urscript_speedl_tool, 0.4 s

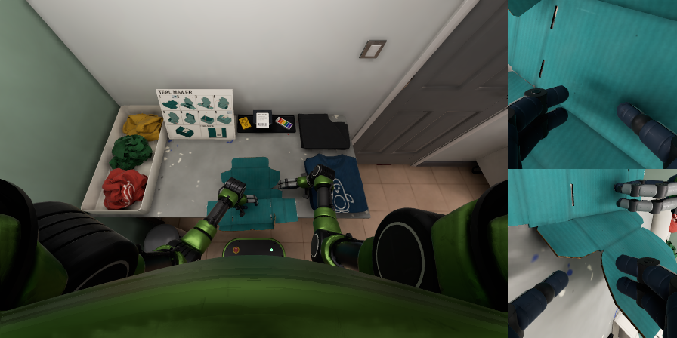R 153 941 342, -83 55 2, -55 -83 -11, 44, tips 0 -32 146, 12 30 146, -12 30 146. L -19 987 256, 52 85 3, -81 51 -29, 45, tips 0 32 145, 12 -30 147, -12 -30 147. Base. Head 0 65. Camera 1022, 0 91 43, 100 0 0

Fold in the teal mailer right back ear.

speedl(in_tool([0.014, -0.010, 0.058, -0.15, 0.07, -0.12]), a=5) # right
rq_move(165) # right
set_thumb([0.000, 0.000, 0.000]) # right
set_index([0.000, 0.000, 0.000]) # right
set_middle([0.000, 0.000, 0.000]) # right
speedl(in_tool([0.000, 0.000, 0.000, 0.00, 0.00, 0.00]), a=5) # left
rq_move(122) # left
set_thumb([0.000, 0.000, 0.000]) # left
set_index([0.000, 0.000, 0.000]) # left
set_middle([0.000, 0.000, 0.000]) # left
set_base([0.000, 0.000, 0.000])
set_head([0.00, 0.00])
